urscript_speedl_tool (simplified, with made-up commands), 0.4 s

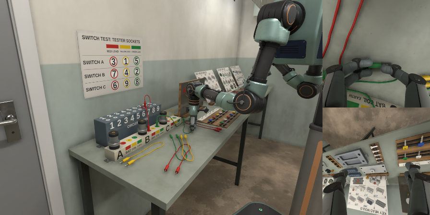R 652 196 1329, -11 89 43, -78 19 -60, 126, tips 0 -75 146, 12 74 147, -12 74 147. L 182 412 994, 0 100 0, -22 0 -97, 15, tips 0 17 130, 12 -15 131, -12 -15 131. Base. Camera 420, 0 28 96, 100 -1 0

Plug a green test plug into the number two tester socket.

right: speedl(in_tool([0.000, 0.000, 0.000, 0.00, 0.00, 0.00]), a=5)
right: rq_move(0)
right: set_thumb([0.000, 0.000, 0.000])
right: set_index([0.000, 0.000, 0.000])
right: set_middle([0.000, 0.000, 0.000])
left: speedl(in_tool([-0.018, -0.069, 0.000, 0.01, -0.01, 0.16]), a=5)
left: rq_move(227)
left: set_thumb([0.000, -0.002, -0.002])
left: set_index([0.000, 0.000, 0.000])
left: set_middle([0.000, 0.000, 0.000])
set_base([0.000, 0.000, 0.000])
